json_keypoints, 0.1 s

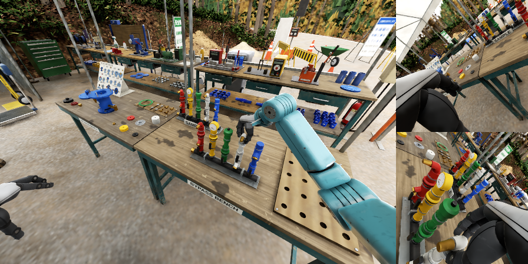R 577 -270 222, 0 0 -100, 100 8 0, 28, tips 16 24 125, 25 68 126, 7 68 125. L 373 389 229, 26 -2 -97, -96 10 -26, 96, tips 15 12 123, 21 -106 124, 4 -106 125. Base. Head -8 38. Camera 134 -12 619, 78 -11 -61, -14 -99 0
{"right": {"points": [576.6, -269.9, 342.0, 552.7, -271.8, 222.0, 600.8, -267.9, 222.1], "thumb": [15.7, 24.4, 124.7], "index": [24.6, 67.6, 125.8], "middle": [6.6, 67.6, 125.3]}, "left": {"points": [342.0, 392.1, 345.1, 317.2, 395.1, 214.2, 428.7, 383.6, 244.2], "thumb": [15.2, 12.0, 123.1], "index": [21.2, -105.7, 124.2], "middle": [4.1, -106.2, 125.3]}, "base": [0.0, 0.0, 0.000], "head": [-0.139, 0.661]}

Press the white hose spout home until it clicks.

{"right": {"points": [575.0, -270.6, 370.0, 545.0, -273.0, 250.0, 604.9, -268.1, 250.0], "thumb": [15.7, 18.4, 124.3], "index": [24.5, 74.3, 125.0], "middle": [6.6, 73.2, 125.4]}, "head": [-0.138, 0.661]}
